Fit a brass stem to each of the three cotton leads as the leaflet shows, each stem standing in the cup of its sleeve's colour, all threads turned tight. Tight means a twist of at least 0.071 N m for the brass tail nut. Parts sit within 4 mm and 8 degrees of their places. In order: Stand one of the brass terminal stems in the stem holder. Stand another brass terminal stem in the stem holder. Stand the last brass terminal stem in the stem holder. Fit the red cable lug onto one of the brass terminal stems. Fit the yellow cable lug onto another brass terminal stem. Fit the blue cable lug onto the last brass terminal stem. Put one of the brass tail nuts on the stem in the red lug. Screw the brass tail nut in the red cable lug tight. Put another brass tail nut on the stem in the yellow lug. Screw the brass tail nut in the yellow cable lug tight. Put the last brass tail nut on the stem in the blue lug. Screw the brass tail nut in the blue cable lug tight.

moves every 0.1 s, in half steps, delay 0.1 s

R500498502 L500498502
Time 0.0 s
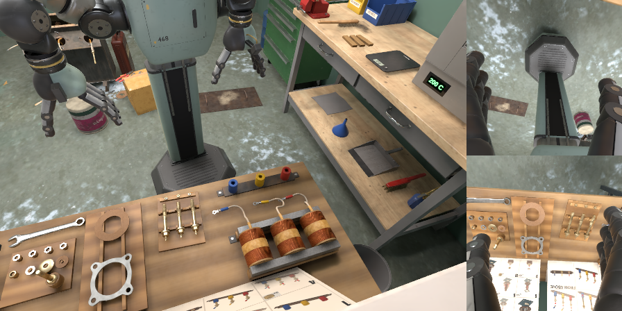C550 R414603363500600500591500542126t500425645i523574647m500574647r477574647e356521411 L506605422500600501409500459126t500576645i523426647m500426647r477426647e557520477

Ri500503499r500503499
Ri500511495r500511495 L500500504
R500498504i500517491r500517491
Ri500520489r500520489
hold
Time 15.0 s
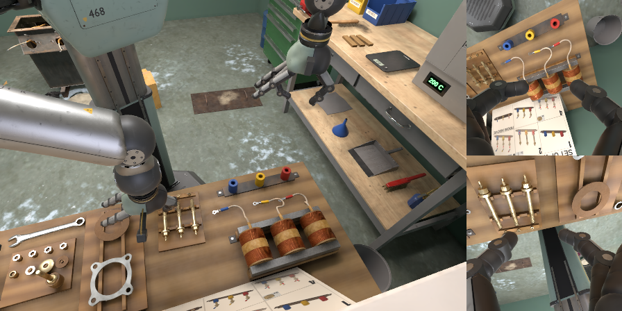C550 R452644328481596521403486478045t500460645i523599633m500523647r477599633e405530300 L544596378500600501599500488042t500537635i523398629m500477631r477398629e544501449

R520532502t500512500m500497500 L554540496498418498500t500492496m500505500e513538487
R516530505t500512500 L554540498500418498500t500493499e511540483
R510530505t500512500 L554540496500418498500t500494500m500502500e509540481
R506530505t500507498i500503497m500490497r500503497 L554542496498418498500t500493501e509542481
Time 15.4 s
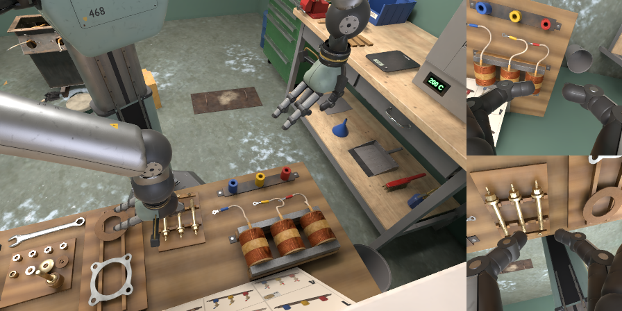C550 R456651328481596521403486478030t500472645i523599633m500520647r477599633e411535302 L556606377500600501587500549027t500528628i523398629m500483631r477398629e547509447

R502528504t500502500i500504496m500499500r500504496 L552542496498418500500e506540479
R500526504t500503500m500501500 L552540496498420500500t500495500
R498524506i500502498r500502498 L552540496500420498500t500495500
R497522506t500503500 L550538496500424498500t500500499m500502499
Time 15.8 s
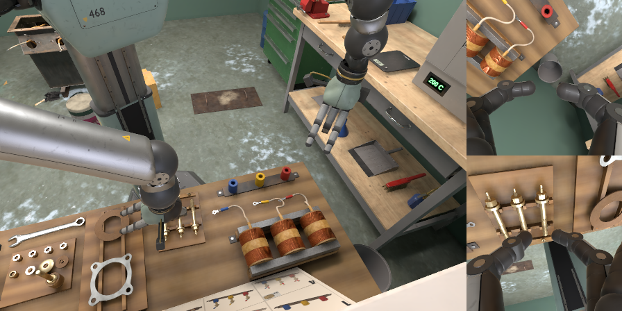C550 R457657329481596521403486479023t500477645i523598633m500517646r477598633e414539303 L568615375499600500542500591021t500522629i523398629m500483631r477398629e549518444

R494518504 L544534496500432498500t500498498i500503503m500506497r500503503
R494516504i500505495r500505495 L538528497498442498500t500498499i500500499m500499500r500500499
R494514504 L530524498498450498500i500501500m500502499r500501500
R494512504 L526520498500458500500i500499499m500497502r500499499
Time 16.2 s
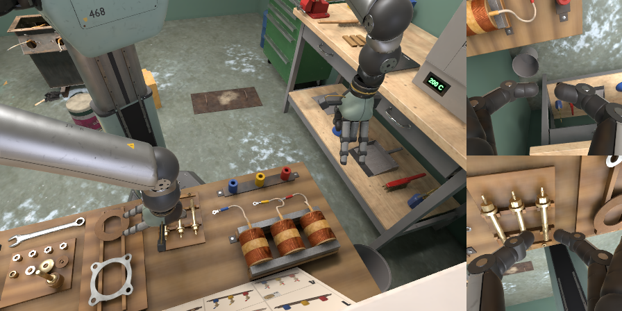C550 R457662330482596521403486479022t500479645i523597634m500519646r477597634e414542303 L578623374500600500494500600017t500520628i523399631m500485629r477399631e549526439

R496510504 L518514499500468500500
R496508502 L512510499498476498500i500498498m500498501r500498498
R496504502 L506504502498488498500i500496496r500496496
L500500504500496500500
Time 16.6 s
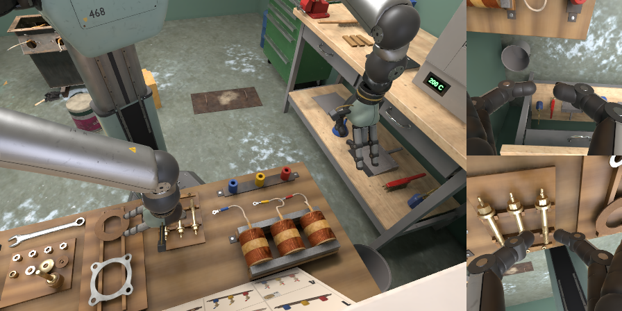C550 R456664330482596521403486479022t500479645i523598634m500519646r477598634e415544303 L583626374500600500472500596018t500519628i523401632m500484631r477401632e549531436

Li500496496r500496496
hold
L498498500
hold
R498498500
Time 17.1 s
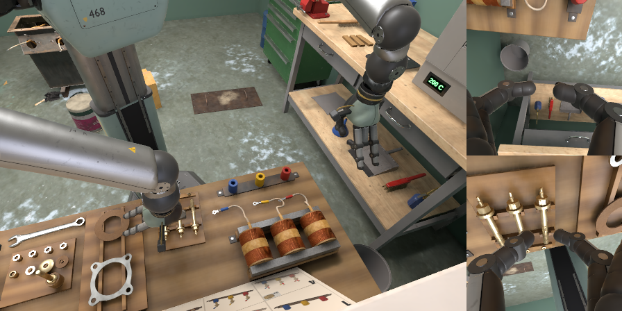C550 R456664331482596521403486479022t500479645i523598634m500519646r477598634e415544303 L583626374500600500471500596018t500519628i523401632m500483631r477401632e549531436

R498498498
hold
hold
hold
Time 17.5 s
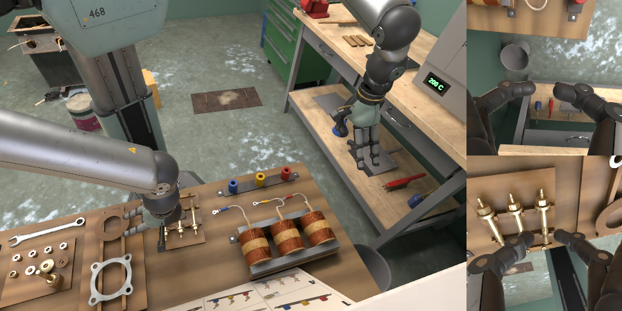C550 R456664330482596521403486479022t500479645i523598634m500519646r477598634e415544303 L583626374500600500471500596018t500519628i523401633m500483631r477401633e549531436

Li500501501r500501501
Li500508507r500508507
Li500506505r500506505
Li500514510r500514510
Li500515509r500515509
Li500515509r500515509
Li500515508r500515508
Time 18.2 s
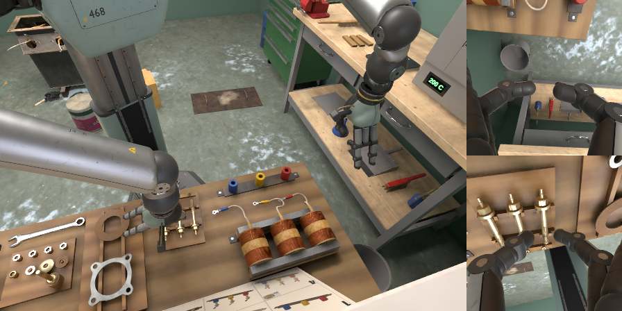C550 R456664330482596521403486479022t500479645i523598634m500519646r477598634e415544303 L583626374500600500471500596018t500519628i523414642m500483631r477414642e549531436

Li500516507r500516507
Li500516506r500516506
Li500516506r500516506
Li500516504r500516504
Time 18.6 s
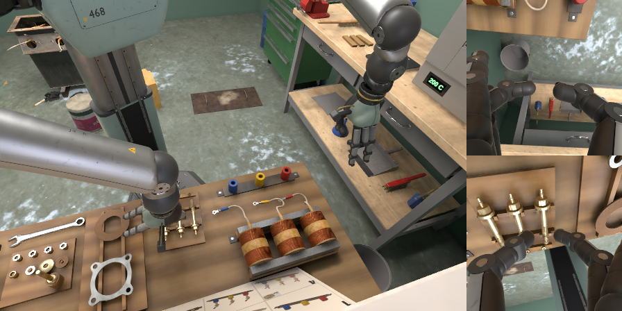C550 R456664330482596521403486479022t500479645i523598634m500519646r477598634e415544303 L583626374500600500471500596018t500519628i523432651m500483631r477432651e549531436

Li500517504r500517504
Li500517503r500517503
Lt500500498i500517502r500517502
L494496502i500517501r500517501
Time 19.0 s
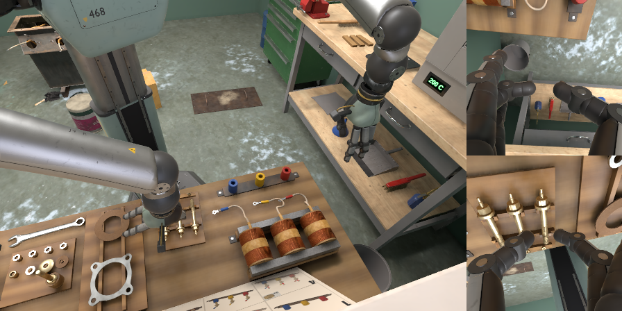C550 R456664330482596521403486479022t500479645i523598634m500519646r477598634e415544303 L583626374500600500471500596018t500519630i523451656m500483631r477451656e549531436

Li500517500r500517500
Li500517499r500517499
Li500517498r500517498
Li500517498r500517498
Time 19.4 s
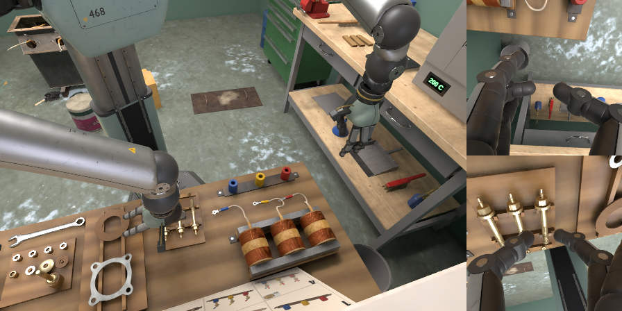C550 R456664330482596521403486479022t500479645i523598634m500519646r477598634e415544303 L582626374500600500471500596018t500519629i523470656m500483631r477470656e549531436

L496498502i500516497r500516497
R497506506 Li500516496r500516496
R493520513 Li500514496r500514496
R490534519 Li500511496r500511496
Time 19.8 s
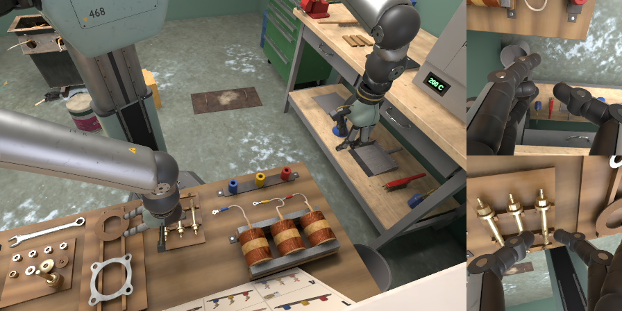C550 R456665331482596521403486479022t500479645i523598634m500519646r477598634e415545303 L582626374500600500471500596018t500519629i523489653m500483631r477489653e549531436

R490540521 Li500508496r500508496
R490542521 Li500505497r500505497
R490538519 Li500504497r500504497
R491534515e503534508 Li500504497r500504497
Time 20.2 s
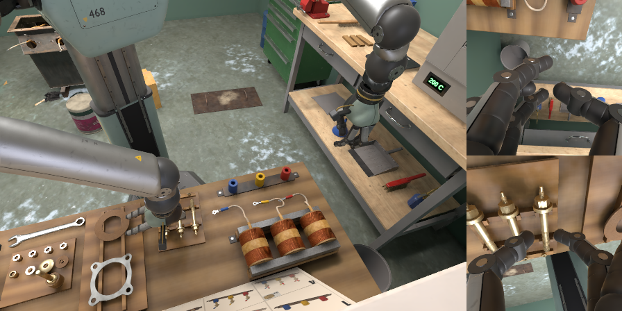C550 R454673335481596521403486479022t500479645i523598634m500519646r477598634e416551305 L582626374500600500471500596018t500519629i523501649m500483631r477501649e549531436

R491528509e497536506 Li500504497r500504497
R493524507e498530506 Li500504497r500504497
R494518504 Li500504497r500504497
R496512504 Li500504496r500504497
